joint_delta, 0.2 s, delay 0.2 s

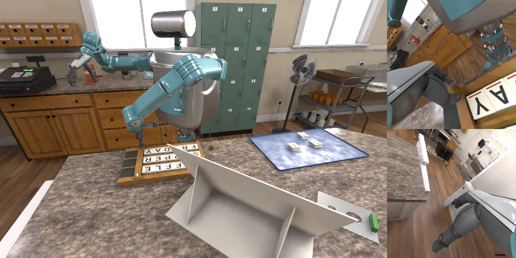R joints 67 72 -29 125 76 -97 42, 421 -342 315, 0 0 -100, 100 0 0, 96, tips 15 -12 123, 21 106 124, 4 106 125. L joints 106 13 -134 85 -21 44 82, 408 31 57, 0 -1 -100, 56 83 0, 11, tips 16 -28 124, 16 -62 125, 6 -45 63. Torso joints 368. Base. Camera 864 675 542, -72 -51 -48, -57 82 -1

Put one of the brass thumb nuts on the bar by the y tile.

R499500500500500500500500t500500500 L409469625370351730403502t500502500i499498500m500500500 B500500500
